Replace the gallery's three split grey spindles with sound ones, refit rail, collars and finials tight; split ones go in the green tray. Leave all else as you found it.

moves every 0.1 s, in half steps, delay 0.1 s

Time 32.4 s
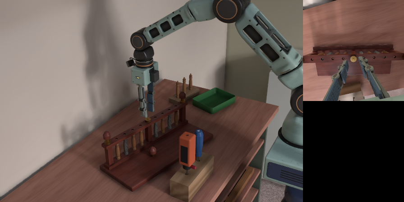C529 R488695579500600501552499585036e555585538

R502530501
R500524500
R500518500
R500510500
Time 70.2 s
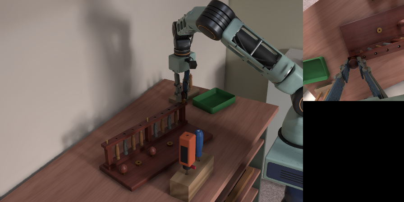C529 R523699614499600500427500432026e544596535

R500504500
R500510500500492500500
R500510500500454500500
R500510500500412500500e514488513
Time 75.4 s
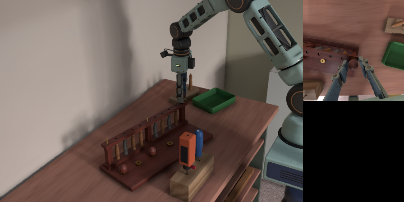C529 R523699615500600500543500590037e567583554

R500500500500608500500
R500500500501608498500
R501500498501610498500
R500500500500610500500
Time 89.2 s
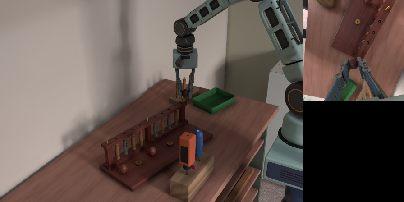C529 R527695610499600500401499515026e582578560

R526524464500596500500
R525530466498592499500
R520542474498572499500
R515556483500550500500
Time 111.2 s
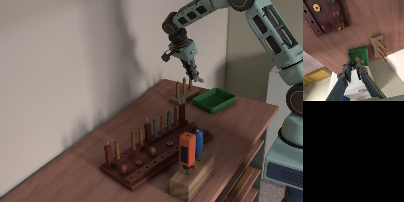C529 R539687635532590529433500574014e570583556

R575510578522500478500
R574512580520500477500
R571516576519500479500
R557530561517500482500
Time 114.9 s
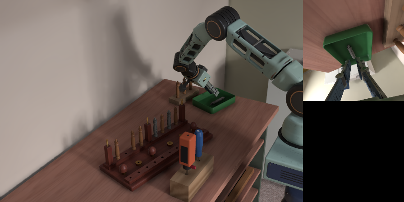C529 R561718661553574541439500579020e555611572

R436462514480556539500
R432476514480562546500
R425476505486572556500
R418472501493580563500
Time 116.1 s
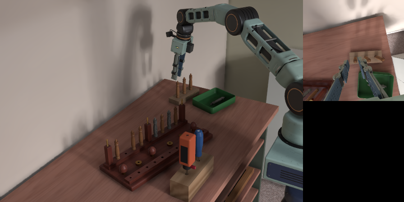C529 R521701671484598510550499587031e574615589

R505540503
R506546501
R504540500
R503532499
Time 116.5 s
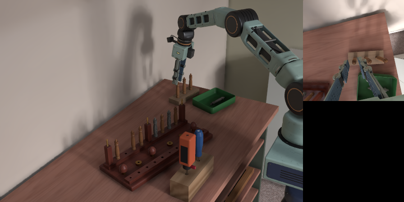C529 R522709671484598510550500587031e575617590

R500524500
R500512500
R500504500
hold
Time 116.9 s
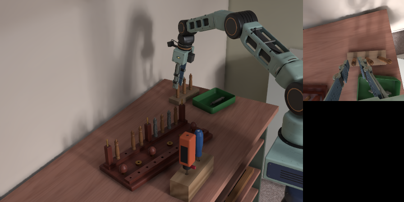C529 R522713671484598510550499587031e574619591

R500500500500500500476
hold
hold
hold
hold
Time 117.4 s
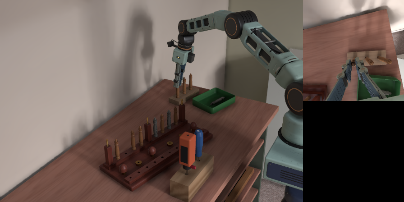C529 R522713671484598510550500587014e574619591

hold
hold
hold
hold
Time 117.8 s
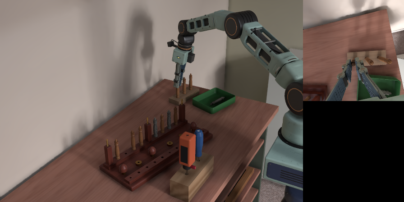C529 R522713671484598510550499587013e574619591

hold
R500492500
R500482500
R500470500500502500500
R500464500500510500500
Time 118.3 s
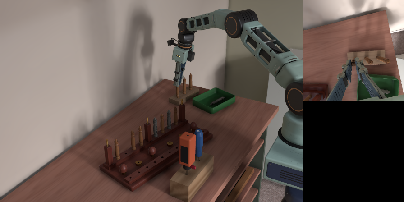C529 R522710671484598510550499586013e575618590

R500466500500538500500
R500474500500566500500
R497480501500584500500
R498484499498590499500
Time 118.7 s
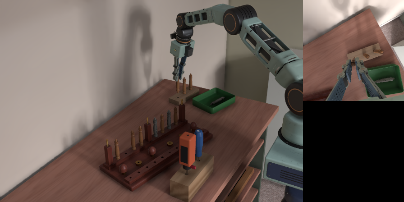C529 R522703671488598515577500563013e572613587

R498484499499592497500
R497484501501588498500
R498488499500572500500
R500492500500554500500
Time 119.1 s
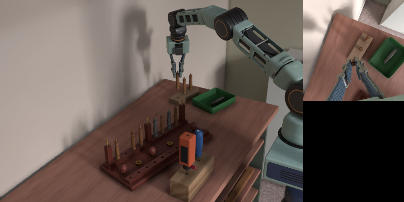C529 R521700671500598519600500502013e564615583

R502496501500530500500
hold
hold
R490498478500504500500
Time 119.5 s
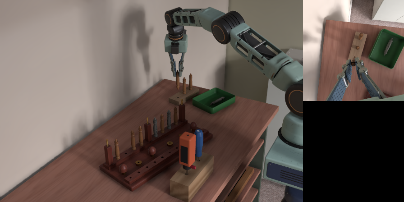C529 R522699671504598518599500483013e562618582

R476494454500508500500
R462486429501510498500
R455484414500514500500
R452484407500514500500
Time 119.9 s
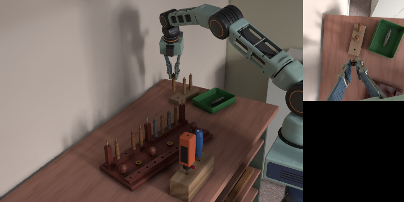C529 R515697660504598519597500476013e559611576

R452484403500514500500
R452484403498516499500
R451484405498516499500
R450484406498516499500
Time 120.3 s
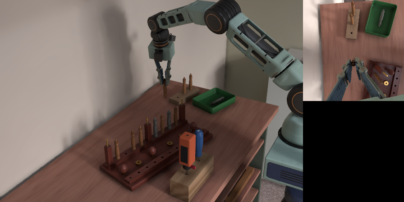C529 R505694638506598518594501465013e553601561

R451484405498516499500
R451484402500514500500
R451486405500514500500
R452484407498516499500
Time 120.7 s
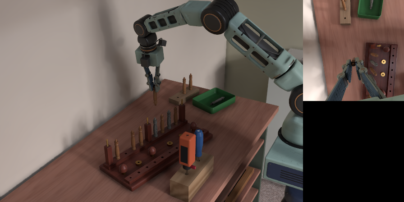C529 R494690617508598517589501455013e549596548

R452486407498516499500
R450486406500514500500
R450484404500514500500
R451484402500514500500
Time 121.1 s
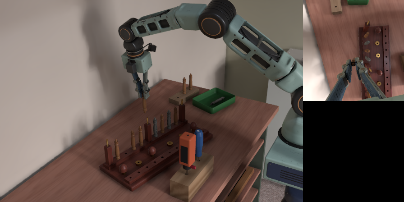C529 R483687596510598516583500445013e545595537

R451484405498516499500
R452484407498516499500
R452488407500514500500
R454498413500514500500
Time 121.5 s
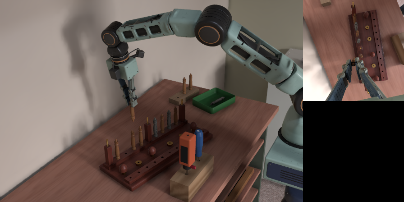C529 R472683575513598515576500435013e541598527

R461512424500512500500
R474536450499508502500
R487552474499504502500
R496556491
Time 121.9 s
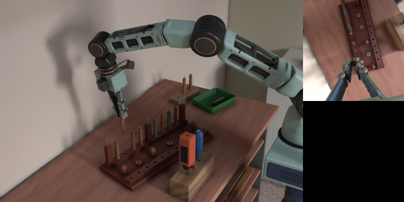C529 R465688561513598514571500430013e537603521

R498548499
R500528500
hold
hold
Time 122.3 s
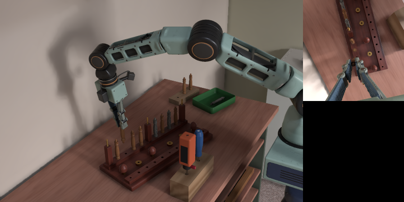C529 R465697560513598514571500429013e535606520

hold
R503516495
R506532490
R507538488
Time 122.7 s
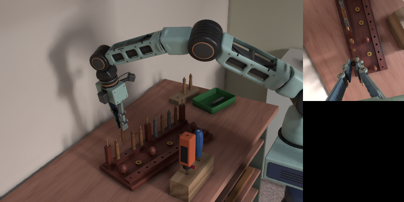C529 R465699559513598513571500429013e535606520

R508534491
R505526496
R501518498
R500514500
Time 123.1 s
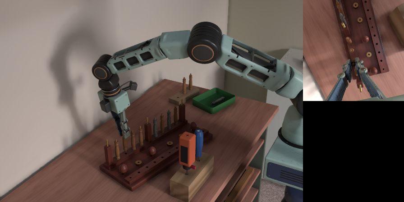C529 R466706558513598514571500429013e534607518

R500512500
R500510500
R500508500
R500508500
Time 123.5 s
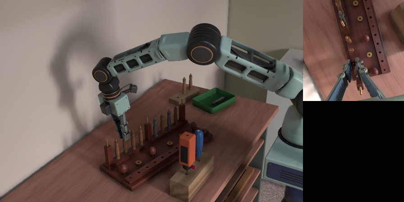C529 R466708558513598514571500429013e534608518

R500510500
R500510500
hold
hold
R500512500
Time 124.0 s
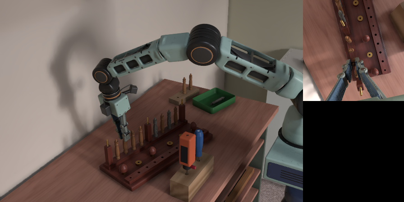C529 R466708558513598514571501429013e534609518

R501518498
R503522499
R502526501
R502528501
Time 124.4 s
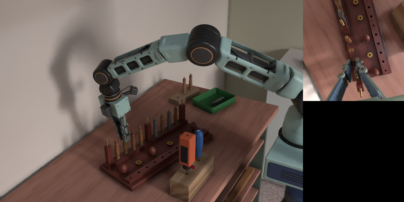C529 R466710558513598514571501429013e533609518

R502528501
R502528501
hold
hold
R502516501
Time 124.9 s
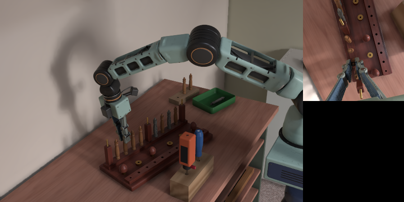C529 R466710558512598514571501429013e533610519

R502504501499500497514
R502502501
hold
R500496500
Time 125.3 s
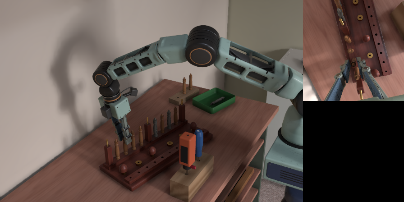C529 R467711558514598513571500429028e533610519

hold
hold
hold
R500476500
R502452501500496500500
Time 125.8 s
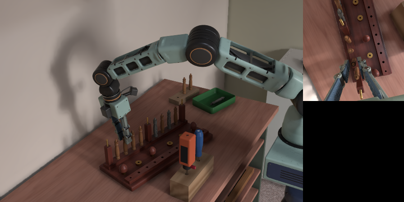C529 R467711558514598514571500429027e533609519

R508432507500480500500
R515434514504460498503
R521454524506434497500
R527480529507414495500
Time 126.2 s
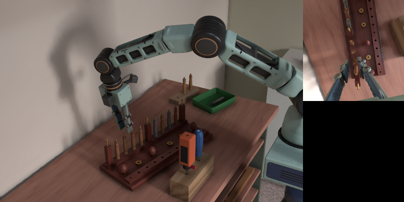C529 R468698560512598517581500441030e538601518

R530496532509408496500
R529500531510404499500
R529500531509406501500
R529500533511406502500
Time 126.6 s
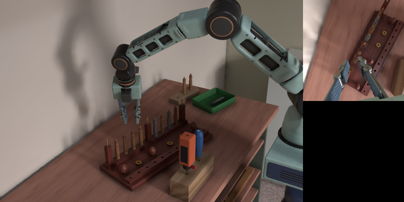C529 R474695566498596527600501505030e549588518

R529500531510406503500
R528500528509406505500
R524500526506418506500
R522500522503428506500
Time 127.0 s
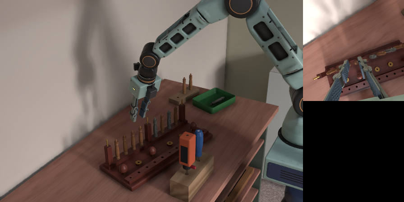C529 R481695573475594525572500570030e563577528

R520500521501432505500
R520500521501432505500e550498580
R522500522500432507500e548506581
R522502522500430507500e554518594
